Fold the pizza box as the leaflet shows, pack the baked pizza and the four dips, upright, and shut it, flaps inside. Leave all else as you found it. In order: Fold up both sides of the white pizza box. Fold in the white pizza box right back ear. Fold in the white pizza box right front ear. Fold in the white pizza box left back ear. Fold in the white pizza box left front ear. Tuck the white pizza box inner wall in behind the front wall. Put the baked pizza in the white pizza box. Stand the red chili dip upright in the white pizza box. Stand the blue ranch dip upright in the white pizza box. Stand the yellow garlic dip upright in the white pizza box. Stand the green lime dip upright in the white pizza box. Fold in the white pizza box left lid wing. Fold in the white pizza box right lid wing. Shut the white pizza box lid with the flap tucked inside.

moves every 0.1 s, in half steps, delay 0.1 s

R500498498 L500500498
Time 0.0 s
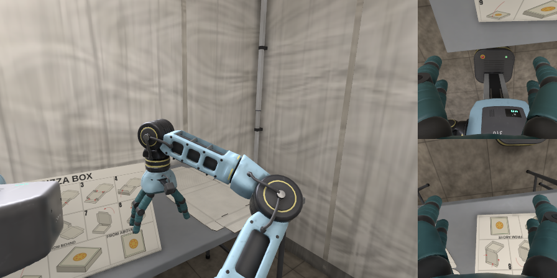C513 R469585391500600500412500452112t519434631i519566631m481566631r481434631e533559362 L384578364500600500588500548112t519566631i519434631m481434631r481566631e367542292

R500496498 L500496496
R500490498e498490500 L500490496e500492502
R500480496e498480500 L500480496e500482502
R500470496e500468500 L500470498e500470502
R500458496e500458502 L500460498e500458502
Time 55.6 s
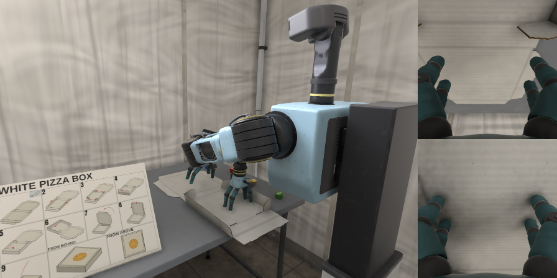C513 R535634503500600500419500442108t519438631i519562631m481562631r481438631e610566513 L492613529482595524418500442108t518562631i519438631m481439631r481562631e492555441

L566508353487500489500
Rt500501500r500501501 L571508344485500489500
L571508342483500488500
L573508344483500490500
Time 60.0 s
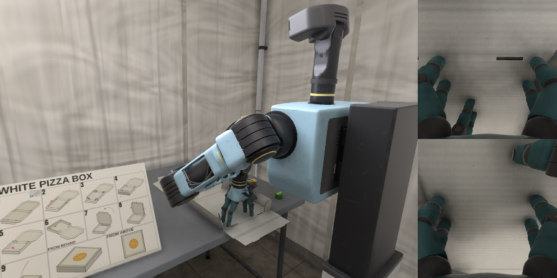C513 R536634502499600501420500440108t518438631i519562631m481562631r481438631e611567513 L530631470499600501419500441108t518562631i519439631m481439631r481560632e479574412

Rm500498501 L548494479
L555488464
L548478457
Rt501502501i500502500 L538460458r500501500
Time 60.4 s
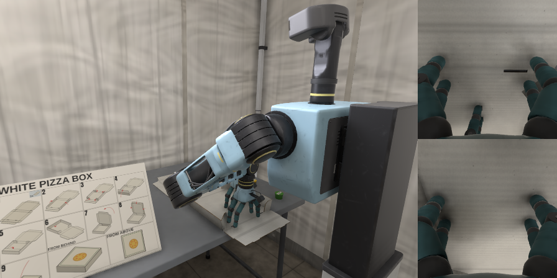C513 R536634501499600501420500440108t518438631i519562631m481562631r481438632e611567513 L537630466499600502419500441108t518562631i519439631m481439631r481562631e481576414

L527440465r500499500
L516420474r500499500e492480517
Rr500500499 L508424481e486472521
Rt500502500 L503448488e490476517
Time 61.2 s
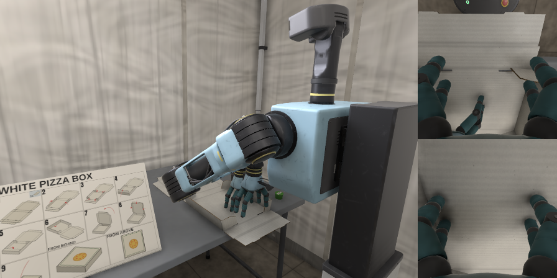C513 R536634502499600501420500440108t519438631i519562631m481562631r481438631e611566513 L541615460499600502419500441108t518562631i519439631m481439631r481561631e480573416

R502460500t500506500i500497500m500494500r500506500 L506492503502522502500t500495500i500505500m500505500r500495500
R502416504502502502500t500513500i500489500m500488500r500513500 L513484509505546506500t500487500i500512500m500512500r500488500
R502382516505502506500t500512500 L517478512505564508500i500512500m500512500r500488500
R501380530507502511500t500512500i500489500m500489500r500512500 L521476514505572510500t500488500i500512500m500511500r500488500
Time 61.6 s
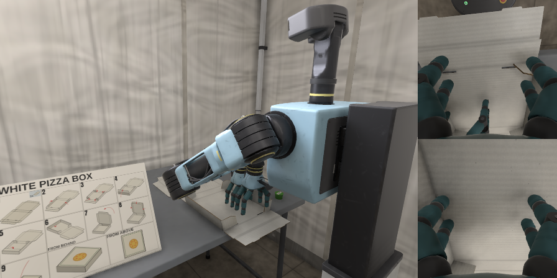C513 R536626502498600502420500440094t519447631i519557632m481555632r481445631e612565514 L542614461498600503411499454093t518554631i519445631m481445631r481555631e480572418

R500408560512504519500t500512500i500490499m500489499r500512500 L522482516505578512500t500488500i500512500m500511500r500488500
R497440589517504528500t500512500i500489500m500489500r500513500 L522490518505584514500t500487500i500512500m500512500r500488500
R497470609519506534500t500512500i500489500m500489500r500512500 L524496518506590516500t500488500i500512500m500511500r500488500
R495488615520506536500t500512500i500488500m500488500r500512500 L524498520506594516500t500489500i500512500m500511500r500488500
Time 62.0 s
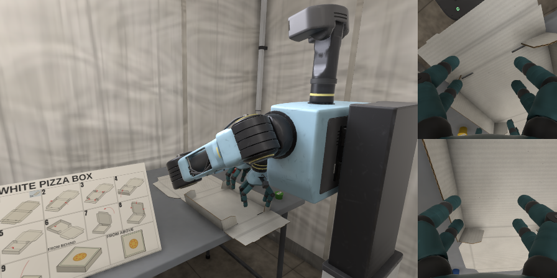C513 R535612513487599509419494441068t519461631i519545631m481543631r481459631e617559517 L546611464493599508400494497065t518539631i519458631m481458631r481541631e482567425

R497498609520506536500t500512500i500488500m500488500r500512500 L526504520504598518500t500495500i500510500m500511500r500494500
R498504603519504534500t500511500i500488500m500488500r500512500 L526510520502602522500t500495500i500505500m500505500r500495500
R497512597519504532500t500505500i500488500m500488500r500510500 L526522520500604524500i500504500m500505500r500496500
R497518589517504530500t500504500i500490500m500495500r500505500e536504494 L524530520500598524500t500494499i500507499m500506499r500492499
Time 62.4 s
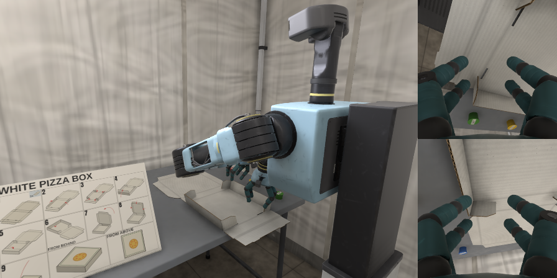C513 R534612531468593519420484443041t519474631i519532631m481530631r481472631e627558518 L550612468489598515416483551047t518531631i519468631m481468631r481533631e484561432

R498514562514504521500i500494500m500494500r500504500e524500498 L517526514500572518500t500499500i500502500m500502500r500497500
R499508532t500506499i500492498m500492498r500508498 Lm500501500r500499500
Rt500516494i500477491m500475491r500524491
R500500500502500502500t500499500i500499500m500499500r500500501
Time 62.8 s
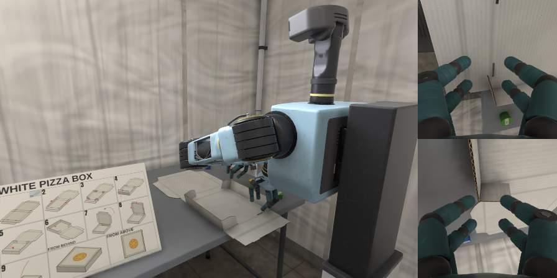C513 R534614542459587526421480443028t519479631i519523631m481522631r481479630e632558517 L553616470486597519443476579042t518529631i519471631m481470631r481529631e488557437

Rt500496501r500495501
Rt500491503r500488504
hold
hold
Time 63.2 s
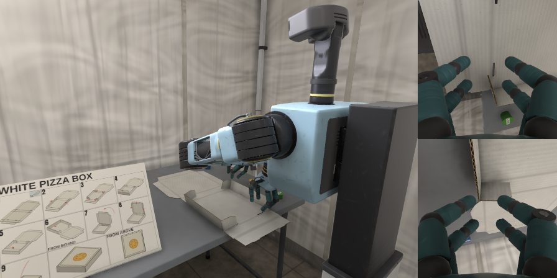C513 R534614542458587526421479443028t519478631i519521631m481521631r481479631e632558517 L552616470486597519444476579043t518530631i519471631m481470631r481529631e488557437

hold
R497498494m500501500 L499500494
hold
hold
R500498496
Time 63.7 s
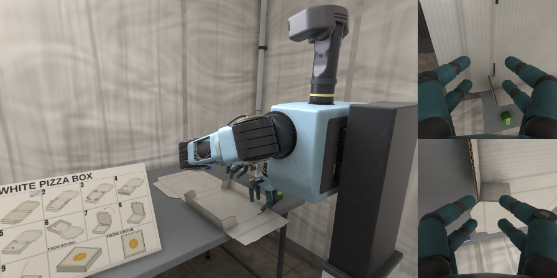C513 R534614541458587526421479443029t519477631i519523631m481523631r481477631e632558517 L552616470486597519443476579043t518530631i519471631m481470631r481529631e488557437

hold
hold
B496499500
B484497501
L502498496 B469494501
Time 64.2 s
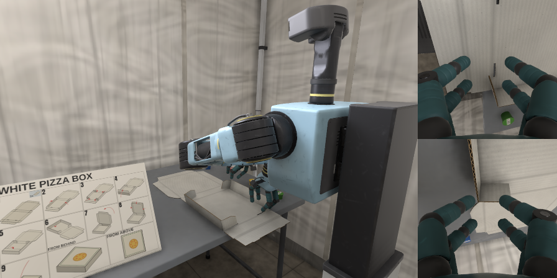C513 R534614541459587526421480443029t519477631i519523631m481523631r481477631e632558517 L553616469486597519443477579043t518530631i519471631m481470631r481529631e488557436

B458491502
B457491502
B465493501
B480496500
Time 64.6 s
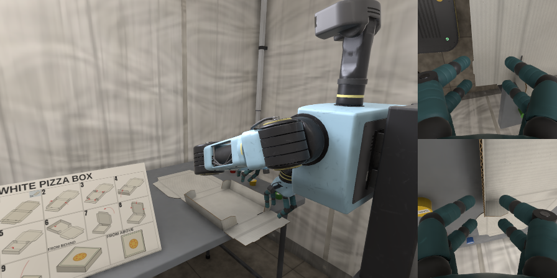C513 R548613527458587527421479442029t519477631i519523631m481523631r481477631e644558506 L567616456485597520443475578043t518530631i519471631m481470631r481529631e500557425

L487504509500500498500
hold
hold
hold
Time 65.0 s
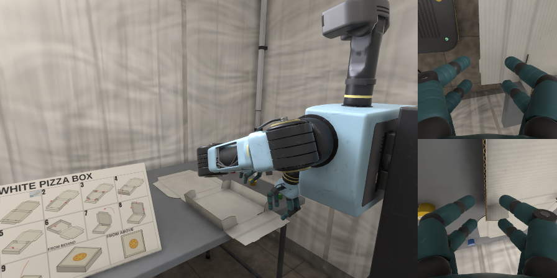C513 R548615527458587526421480442029t519477631i519523631m481523631r481477631e647558503 L567616456486597519443476579043t518530631i519471631m481470631r481529631e503557421

hold
hold
hold
hold
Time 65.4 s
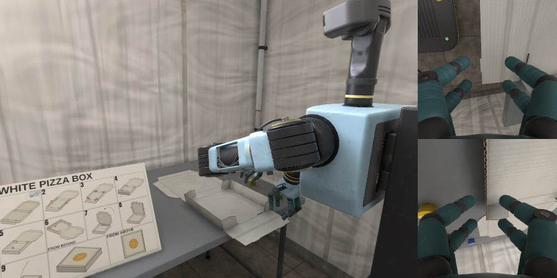C513 R549614526458587526421479442029t519477631i519523631m481523631r481477631e647558503 L568616455486597519443476579043t518530631i519471631m481470631r481529631e503557422

hold
hold
hold
hold
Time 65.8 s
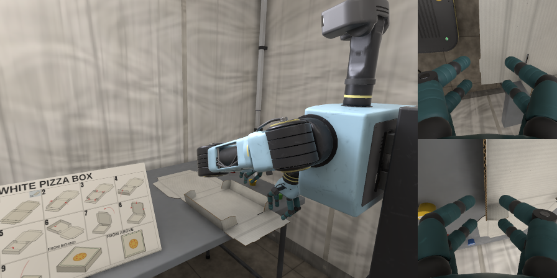C513 R549614526458587526421479442029t519477631i519523631m481523631r481477631e647558503 L568616455486597519443476579043t518530631i519471631m481470631r481529631e503557422

R498502498 L502502496
R490518505 L511512487
R481534510 L522524478
R475548514 L531534471
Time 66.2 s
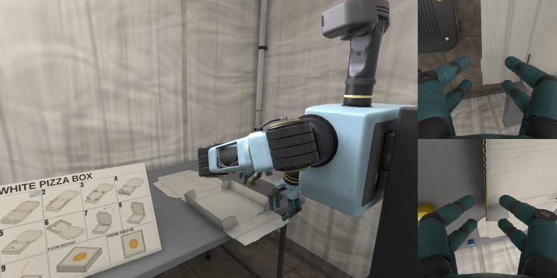C513 R548616527458587526421479442029t519477631i519523631m481523631r481477631e647558503 L569617454486597519443476579043t518530631i519471631m481470631r481529631e504558422

R472554517500500500500 L535538466
R470554519 L535538466
R472552519 L533536467
R479536512 L526526475
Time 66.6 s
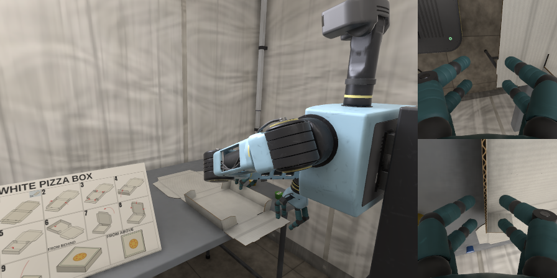C513 R543625530459587526421479442029t519477631i519523631m481523631r481477631e641562502 L574623450486597519443476579043t518530631i519471631m481470631r481529631e508562422

R488520505
hold
R500500498
hold
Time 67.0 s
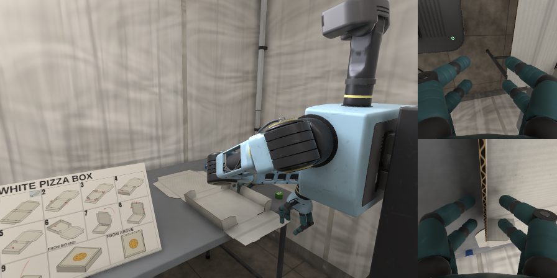C513 R541628532458587526421479442029t519477631i519523631m481523631r481477631e637564501 L577626447486597519443476579043t518530631i519471631m481470631r481529631e510564423

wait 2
Rt500505500i500495500m500495500r500505500
hold
Rt500505500i500495500m500495500r500505500
Rt500505500i500495500m500495500r500505500
Rt500505500i500495500m500495500r500505500
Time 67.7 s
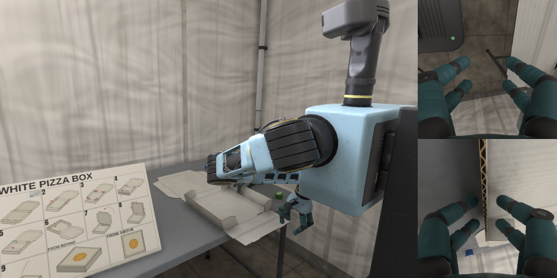C513 R541628532458587526421479442021t519482631i519519631m481519631r481481631e637564501 L577626447486597519443476579043t518530631i519471631m481470631r481529631e510564423

Rt500505500i500495500m500495500r500505500
Rt500505500i500495500m500495500r500505500
Rt500505500i500495500m500495500r500505500
Rt500505500i500495500m500495500r500505500
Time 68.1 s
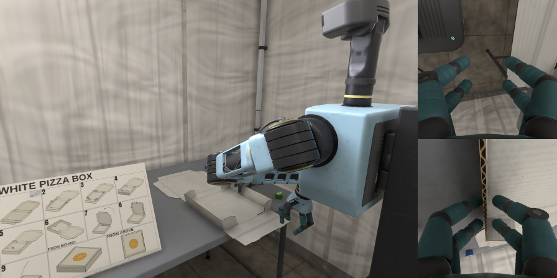C513 R541628532458587526421479442010t519487631i519513631m481514631r481487631e637564501 L577626447486597519443476579043t518530631i519471631m481470631r481529631e510564423

Rt500505500i500495500m500495500r500505500
Rt500505500i500495500m500495500r500505500
Rt500501500i500495500m500495500r500505500
Rt500506497i500490496m500491496r500510496
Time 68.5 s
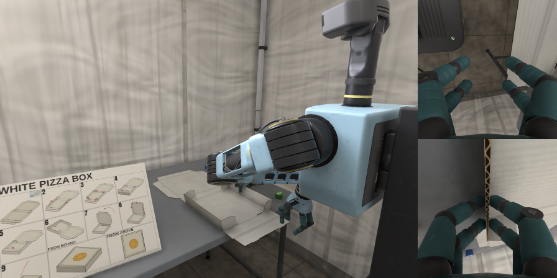C513 R541628532458587526421479442000t519492632i519509632m481509632r481492632e637564501 L577626447486597519443476579043t518530631i519471631m481470631r481529631e510564423

Rt500518489i500473483m500474483r500526483
Rt500528480i500461467m500462468r500539467
Rt500529479i500459463m500460464r500541463
R500498496502500498500
R497498494507500489500m500461465r500540464
R493498493514500481500
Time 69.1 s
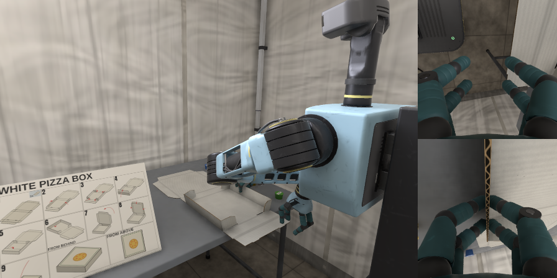C513 R541628532459587526421480442000t519495630i519506631m481506630r481494631e637564501 L577626447486597519443476579043t518530631i519471631m481470631r481529631e510564423

R489500491519500472500
R489498491521500470500
R491500493516500478500
R495500494511500487500
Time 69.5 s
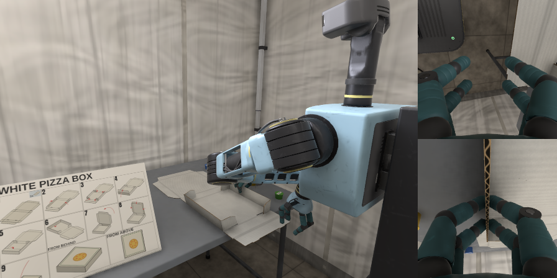C513 R540628531471589535419497441000t519495630i519506631m481506630r481494631e631563501 L577626447486597519443476579043t518530631i519471631m481470631r481529631e510564423

hold
hold
hold
L498530498507500505500
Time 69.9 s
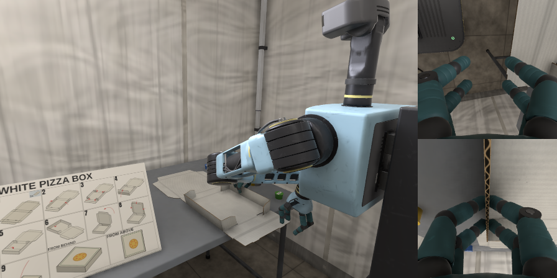C513 R540628531475589538419502441000t519495630i519506631m481506630r481494631e628563501 L577626447486597519443476579043t518530631i519471631m481470631r481529631e510564423

L496560498515500509500
L496584498519500514500
L494588499521502514500
L490574505517502512500
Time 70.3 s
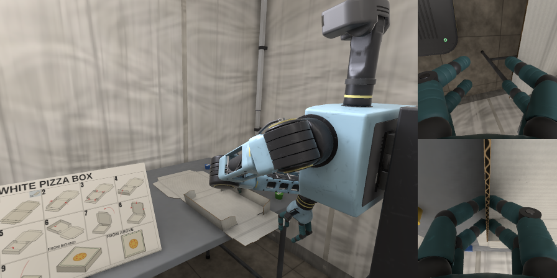C513 R540628531475589538419502441000t519495630i519506631m481506630r481494631e628563501 L576636448481594526444467576043t518530631i519471631m481470631r481530631e513567422

L485550512513502509500
L487510513
L489474513
L487450513
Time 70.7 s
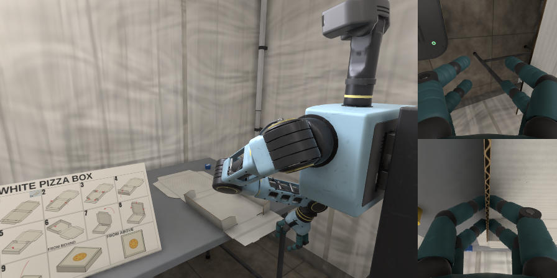C513 R540628531475589538419502441000t519495630i519506631m481506630r481494631e628563501 L574643450476591533447459575043t518530631i519471631m481470631r481527631e515570422

Rt500527481 L486440517r500505501
L484438520r500507501
L482440524500498500500t500502500r500509501
L479442528498498498500r500511501
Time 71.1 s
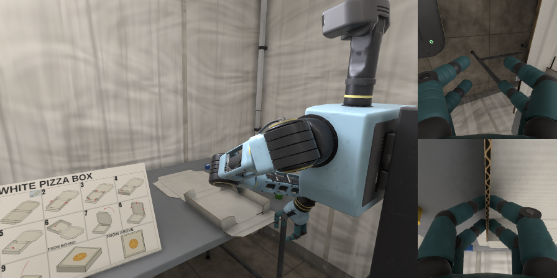C513 R540628531475589538419502441000t519495630i519506631m481506630r481494631e628563501 L572633452477591533447459574042t518528631i519471631m481470631r481524630e513566423

L475444533496498496500t500503500r500512501
L473446537494500497500r500512501
L470450539494500497500r500512501
L470454541493500495500t500502501r500512501
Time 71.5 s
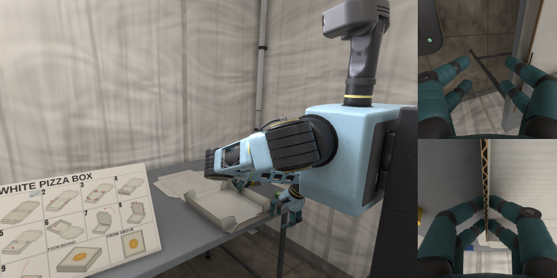C513 R540628531475589538419502442000t519495630i519507631m481505630r481493631e628563501 L569624457478592531446462575044t518530631i519471631m481470631r481528631e508561424

L466456544493500495500r500511501
L466462546493500495500t500499500
L465466548491498495500
R502500496500500500500 L463470548491498495500r500504501
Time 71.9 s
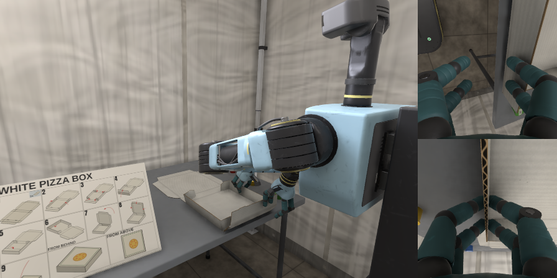C513 R540628531475589538419502441000t519494630i519506631m481505630r481493631e628563501 L564618464481594528445466576045t518531631i519471631m481470631r481535631e504556423

L463474550491500495500r500502500
L461482550493500495500r500502500
L463490550493500495500r500502500
L463506548r500502500
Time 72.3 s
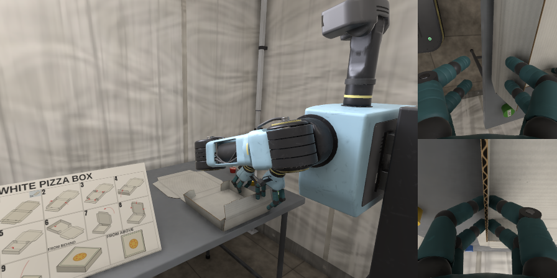C513 R540628531475589538419502441000t519494630i519506631m481506630r481494631e628563501 L558614472483596523444471578044t518530631i519471631m481470631r481533631e501553422

Rt500527482i500459463m500462467r500541463 L466520546498500496500r500502500
L470538539
L475548531500500498500r500505501
L484554520493500495500t500503501r500506501
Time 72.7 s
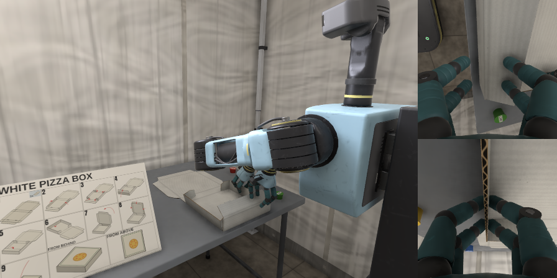C513 R540628531475589538419502442000t519495630i519506631m481505630r481494631e628563501 L553618479485597521444474579041t519527630i519471631m481470631r481528630e501553422

L491556511487500489500t500504501
L498552500474500480500t500506502r500503501
L501544492467500475500r500498500
L492534479475500472500t500503501r500497500
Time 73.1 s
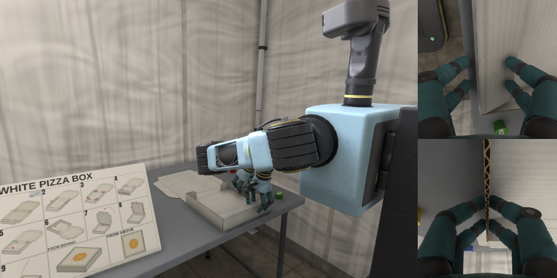C513 R540628531475589538419502441000t519494630i519506631m481506630r481494631e628563501 L551626481491599512442485580044t519531631i519471631m481470631r481534632e503556422

L479526468487500473500r500496500
L462522458501500472500r500496499
L451518453509500473500i500502500m500502500r500497500
L447516451514500475500t500492498i500509498m500510498r500491498
